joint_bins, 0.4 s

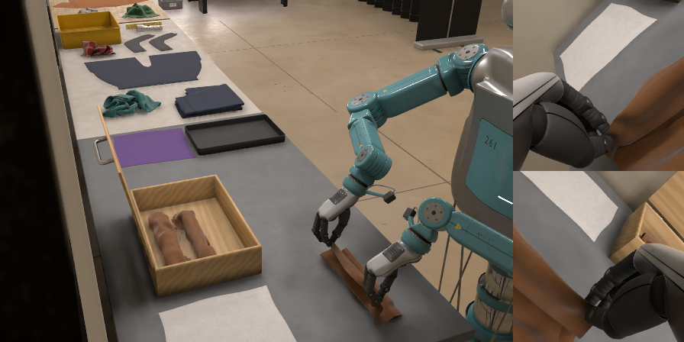R joints 61 30 -78 102 25 -77 73, 513 -102 916, 1 0 -100, 100 0 1, 0, tips 14 44 122, 21 55 124, 4 56 125. L joints 49 29 -64 104 17 -83 65, 505 114 914, 2 0 -100, -100 -4 -2, 0, tips 15 -44 122, 21 -56 125, 4 -52 123. Torso joints 371. Base. Camera 1070 892 1736, -30 -82 -48, -94 34 0

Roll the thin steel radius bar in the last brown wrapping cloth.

121 136 122 154 119 116 143 0 128 128 128 128 128 128 128 128 128 119 137 121 153 121 117 141 0 128 128 128 128 128 128 128 129 128 129 128 128 128
